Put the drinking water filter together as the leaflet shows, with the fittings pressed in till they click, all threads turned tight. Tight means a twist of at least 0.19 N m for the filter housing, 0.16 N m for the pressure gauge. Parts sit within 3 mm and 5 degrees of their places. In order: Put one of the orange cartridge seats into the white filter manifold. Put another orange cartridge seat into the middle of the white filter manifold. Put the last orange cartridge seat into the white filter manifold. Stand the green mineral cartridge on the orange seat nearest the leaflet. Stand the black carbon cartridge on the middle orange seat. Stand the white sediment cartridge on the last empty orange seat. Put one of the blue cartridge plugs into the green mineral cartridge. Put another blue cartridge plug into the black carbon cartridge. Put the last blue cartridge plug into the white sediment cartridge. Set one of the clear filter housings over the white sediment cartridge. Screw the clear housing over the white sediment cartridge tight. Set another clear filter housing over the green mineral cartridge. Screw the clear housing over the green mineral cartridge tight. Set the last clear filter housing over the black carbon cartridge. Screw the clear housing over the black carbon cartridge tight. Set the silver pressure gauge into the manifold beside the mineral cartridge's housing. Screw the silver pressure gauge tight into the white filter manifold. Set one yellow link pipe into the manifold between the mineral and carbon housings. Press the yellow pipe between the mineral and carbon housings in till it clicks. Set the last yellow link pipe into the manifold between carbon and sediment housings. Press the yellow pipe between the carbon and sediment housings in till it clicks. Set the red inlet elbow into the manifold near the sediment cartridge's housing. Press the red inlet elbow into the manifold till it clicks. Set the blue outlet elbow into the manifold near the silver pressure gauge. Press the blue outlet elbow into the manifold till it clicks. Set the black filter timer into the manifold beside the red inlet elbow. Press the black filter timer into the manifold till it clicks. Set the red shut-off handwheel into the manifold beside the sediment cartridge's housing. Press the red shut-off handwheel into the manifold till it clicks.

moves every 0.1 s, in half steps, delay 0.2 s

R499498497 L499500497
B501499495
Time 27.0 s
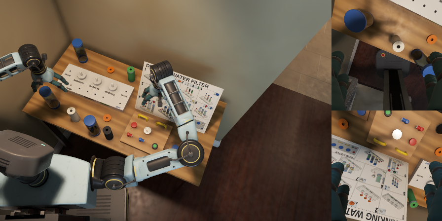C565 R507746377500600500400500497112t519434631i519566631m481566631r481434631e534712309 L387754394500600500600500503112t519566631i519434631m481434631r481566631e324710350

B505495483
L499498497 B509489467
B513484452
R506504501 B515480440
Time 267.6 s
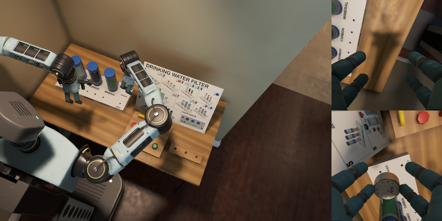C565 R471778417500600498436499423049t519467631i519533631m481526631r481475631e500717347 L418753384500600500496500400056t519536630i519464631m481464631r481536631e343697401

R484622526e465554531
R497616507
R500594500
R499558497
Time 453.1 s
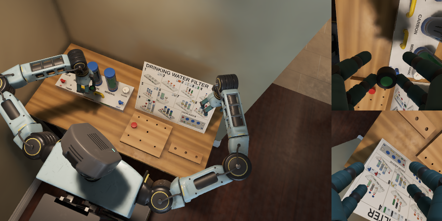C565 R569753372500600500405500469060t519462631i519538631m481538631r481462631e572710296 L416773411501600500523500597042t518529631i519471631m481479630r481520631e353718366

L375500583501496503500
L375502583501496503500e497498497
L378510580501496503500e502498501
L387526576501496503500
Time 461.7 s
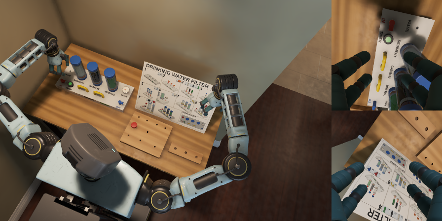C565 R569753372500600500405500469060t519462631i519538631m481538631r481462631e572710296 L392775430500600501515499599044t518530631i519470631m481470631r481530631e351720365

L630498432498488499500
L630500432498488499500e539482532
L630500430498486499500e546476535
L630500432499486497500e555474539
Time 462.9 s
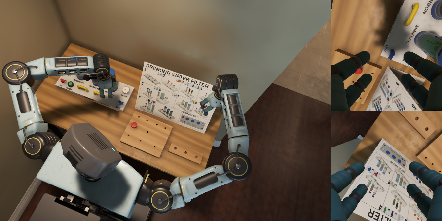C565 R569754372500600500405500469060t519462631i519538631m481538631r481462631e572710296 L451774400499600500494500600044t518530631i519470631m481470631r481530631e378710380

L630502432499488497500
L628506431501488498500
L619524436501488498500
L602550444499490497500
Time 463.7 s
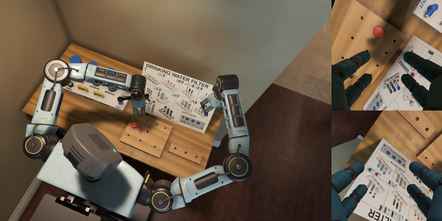C565 R569754372500600500405500469060t519462631i519538631m481538631r481462631e572710296 L486785382499600500483500599044t518530631i519470631m481470631r481530631e411713383

L498616495
L497590497
L497554497
hold
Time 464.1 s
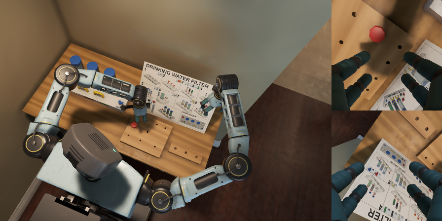C565 R569754372500600500405500469060t519462631i519538631m481538631r481462631e572710296 L486805382499600499482500598044t518530631i519470631m481470631r481530631e415721384

hold
hold
hold
L498500499
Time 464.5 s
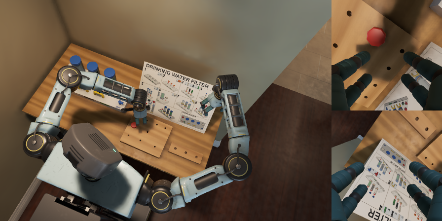C565 R569754372500600500405500469060t519462631i519538631m481538631r481462631e572710296 L486808382500600500482500598044t518530631i519470631m481470631r481530631e416723384

hold
B498504496
B494515486
B489530472
B484543460
B482549454
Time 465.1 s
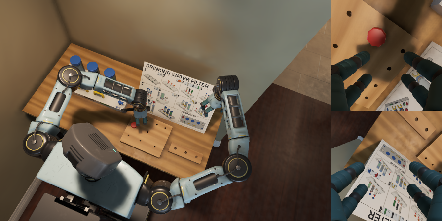C565 R569754369499600500404499471060t519462631i519538631m481538631r481462631e567710291 L486808381499600500485500599044t518530631i519470631m481470631r481530631e413723386

B482549455
B485541462
B489528473
B495512488
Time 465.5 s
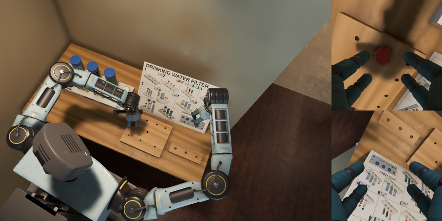C565 R554753353500600500401500485060t519462631i519538631m481538631r481462631e546710277 L474808376500600500499500600044t518530631i519470631m481470631r481530631e406723390

hold
hold
hold
hold
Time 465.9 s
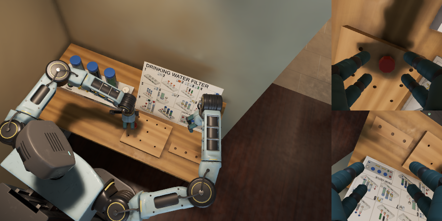C565 R554754351500600500401500487060t519462631i519538631m481538631r481462631e543710275 L474808375500600500501500600044t518530631i519470631m481470631r481530631e405723391

hold
hold
hold
hold
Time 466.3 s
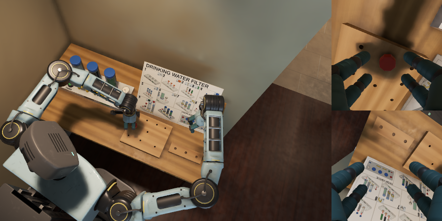C565 R553753350500600500401500487060t519462631i519538631m481538631r481462631e543710275 L474808375500600500501500600044t518530631i519470631m481470631r481530631e405723391

L497510501
L495524502
L493542501
L495552502
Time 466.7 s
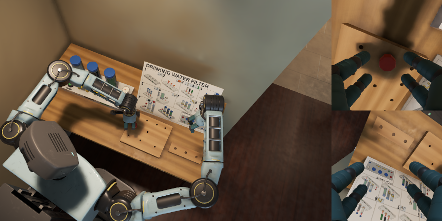C565 R554754350500600500401500487060t519462631i519538631m481538631r481462631e543710275 L474810375499600500501500600044t518530631i519470631m481470631r481530631e405724391

L496552500
L498544499501502498500
L496528498
L496514498
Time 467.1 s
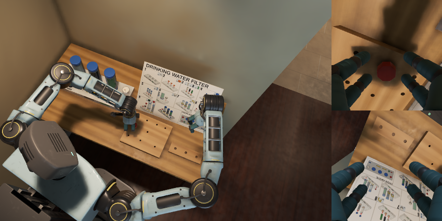C565 R554754350500600500401500487060t519462631i519538631m481538631r481462631e543710275 L473817376499600500501500600044t518530631i519470631m481470631r481530631e407728390

hold
hold
hold
Lm500507500r500493500
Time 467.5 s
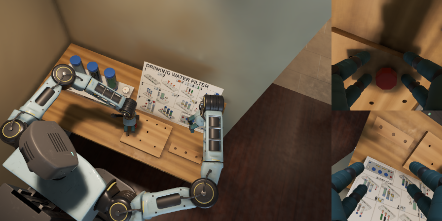C565 R554754350500600500401500487060t519462631i519538631m481538631r481462631e543710275 L473820376500600500502500600044t518530631i519470631m481470631r481530631e407729390

Lm500510501r500489501
Lm500517496r500483496
Lm500517495r500483495
Lm500517495r500483495
Lm500517495r500483495
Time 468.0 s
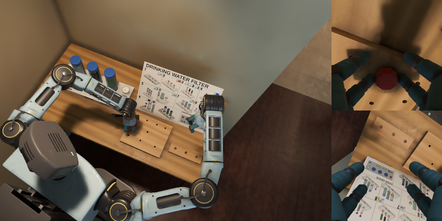C565 R554754350500600500401500487060t519462631i519538631m481538631r481462631e543710275 L473820376500600500502500600044t518530631i519470631m481478631r481522631e407729390

Lm500517494r500483494
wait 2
L498478499
L498456499
L498424499
L498398499
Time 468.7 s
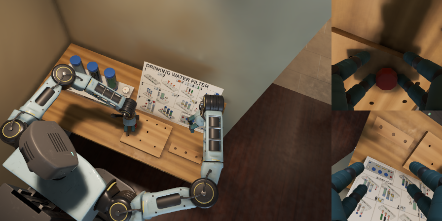C565 R554754350500600500401500487060t519462631i519538631m481538631r481462631e543710275 L473818376500600500502500600044t518530631i519470631m481478631r481522631e406728391

L498376499
L498360499
L498354499
L496350500
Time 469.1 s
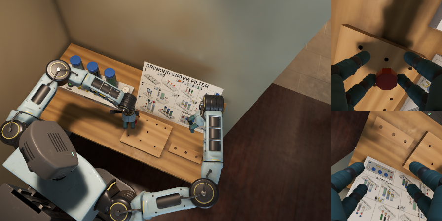C565 R554754350500600500401500487060t519462631i519538631m481538631r481462631e543710275 L474799376500600500502500600044t518530631i519470631m481478631r481522631e403719391

L488352508
L475358518e464438493
L449378537499498502500
L425404557
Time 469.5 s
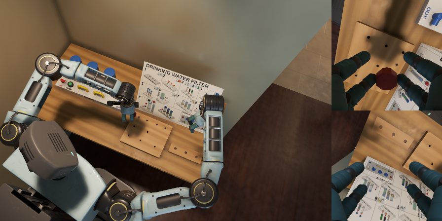C565 R554754350500600500401500487060t519462631i519538631m481538631r481462631e543710275 L473778376501600500502500600044t518530631i519470631m481478631r481522631e397709391

L404438576
L390468588
L384488594500498500500
L381496595
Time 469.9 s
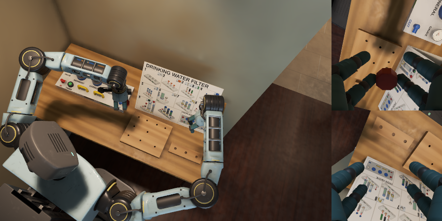C565 R554754350500600500401500487060t519462631i519538631m481538631r481462631e543710275 L460763387500600500501500600044t518530631i519470631m481478631r481522631e383704392

L381500595
L381500595501498503500
L381502595e410520485
L381500595501498503500
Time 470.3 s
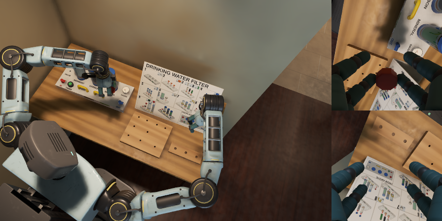C565 R553753351500600500401500487060t519462631i519538631m481538631r481462631e543710275 L441763403501600500500500600044t518530631i519470631m481478631r481522631e365708393

L381500595
L381500595499498502500
L381502595
L381502595501498503500
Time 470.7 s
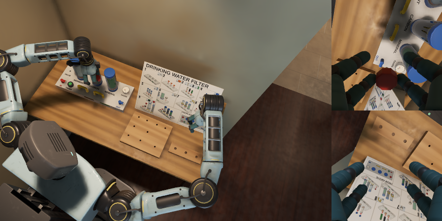C565 R553753351500600500401500487060t519462631i519538631m481538631r481462631e543710275 L425763416501600500499500600044t518530631i519470631m481478631r481522631e351712390

L381502595502498501500
L381500595
L381500595502496501500e479506489
L379502594
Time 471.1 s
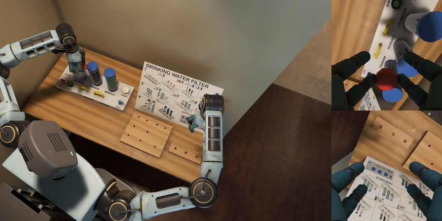C565 R553753351500600500401500487060t519462631i519538631m481538631r481462631e543710275 L405763434501600499498501600044t518530631i519470631m481478631r481522631e344716387

L382510593
L385524590
L399554578501498503500
L418586565
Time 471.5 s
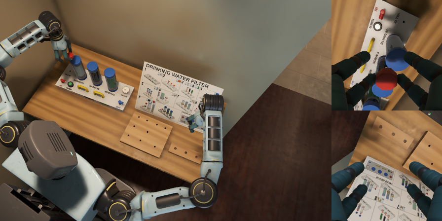C565 R553753351500600500401500487060t519462631i519538631m481538631r481462631e543710275 L388763447501600499497501600044t518530631i519470631m481478631r481522631e343717386

L445616542
L468634523
L483644508
L491642501
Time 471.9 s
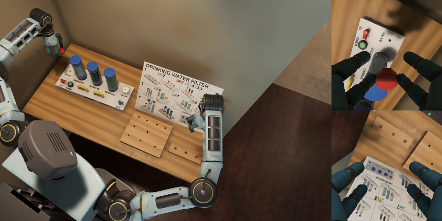C565 R553753351500600500401500487060t519462631i519538631m481538631r481462631e543710275 L376780458501600499496501600044t518530631i519470631m481478631r481522631e345721388

L494622498
L497594497
L499556497
L499528497
